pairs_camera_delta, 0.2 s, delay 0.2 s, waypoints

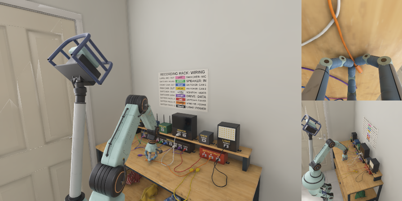R -3 458 1156, -8 98 21, -95 -2 -31, 6, tips 0 -4 133, 14 8 133, -11 6 133. Base. Camera 628, -5 -99 -15

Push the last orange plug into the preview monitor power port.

position x=-2 y=-32 z=-5 rotation rx=+0.1 ry=+0.6 rz=+0.1 grip=-6 thumb thumb_x=+0 thumb_y=+5 thumb_z=-4 index index_x=-10 index_y=-6 index_z=-5 middle middle_x=+9 middle_y=-5 middle_z=-5 | base forward=+0 left=-1 turn_left=+0.0
